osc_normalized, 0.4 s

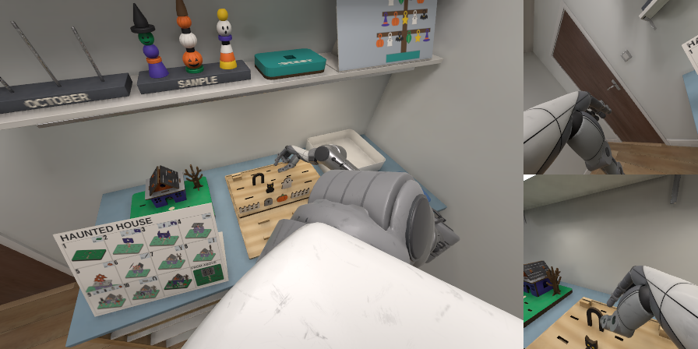R 355 -624 965, 49 43 -76, 82 -52 23, 8, tips 16 33 134, 17 68 135, 7 47 80, -11 44 71. L 520 354 1042, 46 0 -89, -89 0 -46, 104, tips 9 10 133, 25 -112 135, 6 -113 135, -11 -113 131. Base. Head -58 47. Camera 94 -68 1570, 36 -58 -73, -85 -53 0

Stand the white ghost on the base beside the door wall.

[-0.243, -0.183, -0.203, 0.267, 0.135, -0.181, 0.85, 0.000, 0.000, 0.000, 0.000, 0.000, 0.000, 0.000, 0.000, 0.000, 0.000, 0.000, 0.000, -0.002, -0.002, 0.002, 0.000, 0.000, 0.000, -1.00, 0.000, 0.000, 0.000, 0.000, 0.000, 0.000, 0.000, 0.000, 0.000, 0.000, 0.000, 0.000, 0.000, 0.000, 0.000, 0.000, 0.000]
